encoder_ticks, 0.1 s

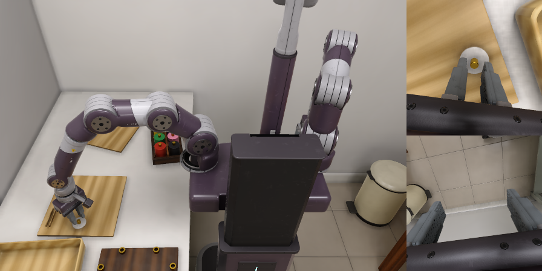R joints 19 8 43 115 0 13 -19, 309 -273 113, 0 0 -100, 0 100 0, 94. L joints 102 46 25 78 0 31 -48, -32 622 53, 0 -1 -100, -81 59 0, 24. Torso joints 721. Base. Camera -732 190 1072, 74 -1 -67, -1 -100 1
2264,2143,2541,3361,2050,2195,1830,94,3208,2573,2335,2934,2044,2403,1503,24,721,0,0,2048

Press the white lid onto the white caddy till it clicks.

2264,2143,2541,3361,2049,2195,1830,94,3207,2600,2341,2920,2043,2383,1504,24,721,0,0,2048
